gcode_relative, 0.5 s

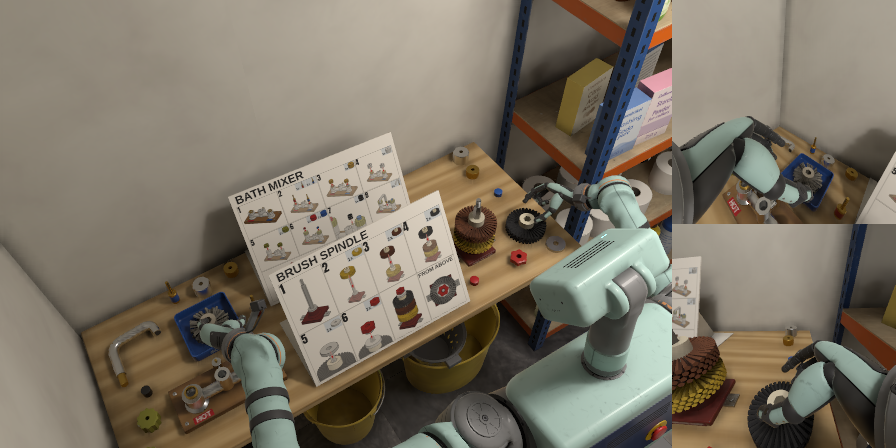R 505 -292 84, 20 71 -68, 96 -27 0, 35, tips 13 7 104, 13 72 105, 6 36 62. L 515 502 261, 66 -35 -66, -47 -88 0, 41, tips 13 -2 104, 12 -76 106, 5 -37 62. Base. Camera -192 533 1347, 57 -24 -78, -49 -87 -9

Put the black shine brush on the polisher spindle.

T1 G91 G1 X-7.5 Y-34.2 Z-18.3 A-0.6 B0.0 C-2.1 S34.9
T2 G91 G1 X0.1 Y-0.3 Z0.1 A0.0 B0.0 C0.0 S41.1
